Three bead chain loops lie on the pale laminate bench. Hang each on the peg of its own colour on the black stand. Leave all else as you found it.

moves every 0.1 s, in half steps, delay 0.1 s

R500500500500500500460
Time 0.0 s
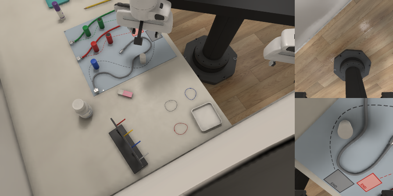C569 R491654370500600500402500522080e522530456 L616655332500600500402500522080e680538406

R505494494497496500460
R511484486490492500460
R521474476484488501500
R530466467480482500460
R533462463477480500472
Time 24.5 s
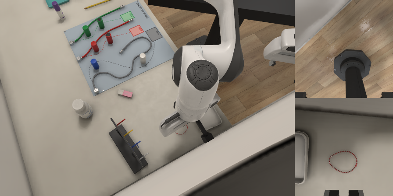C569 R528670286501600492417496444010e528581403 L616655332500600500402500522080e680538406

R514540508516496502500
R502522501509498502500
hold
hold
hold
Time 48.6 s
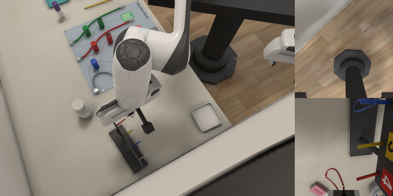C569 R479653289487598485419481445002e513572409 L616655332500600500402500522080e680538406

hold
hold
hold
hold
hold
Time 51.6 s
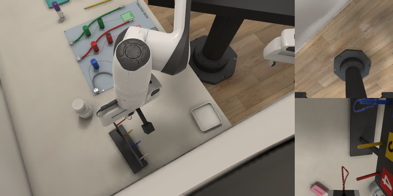C569 R479653289487598485419481445002e513572409 L616655332500600500402500522080e680538406

hold
hold
hold
hold
hold
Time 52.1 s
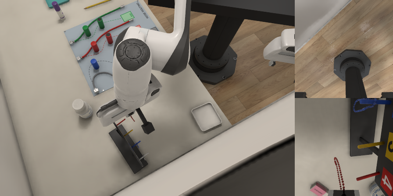C569 R479653289487598485419481445002e513572409 L616655332500600500402500522080e680538406

hold
hold
hold
hold
hold
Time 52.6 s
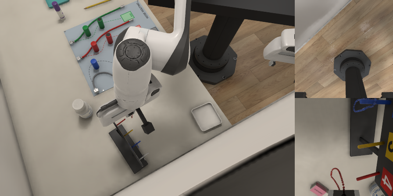C569 R479653289487598485419481445002e513572409 L616655332500600500402500522080e680538406

hold
hold
hold
hold
hold
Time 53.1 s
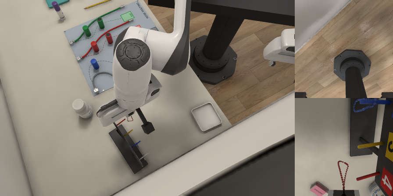C569 R479653289487598485419481445002e513572409 L616655332500600500402500522080e680538406

hold
hold
hold
hold
hold
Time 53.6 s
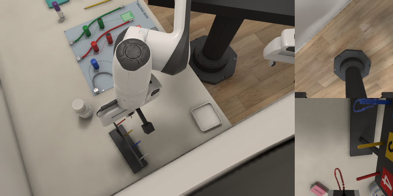C569 R479653289487598485419481445002e513572409 L616655332500600500402500522080e680538406

hold
hold
hold
hold
hold
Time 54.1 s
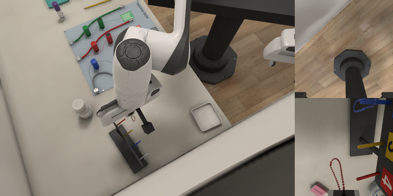C569 R479653289487598485419481445002e513572409 L616655332500600500402500522080e680538406

hold
hold
hold
hold
hold
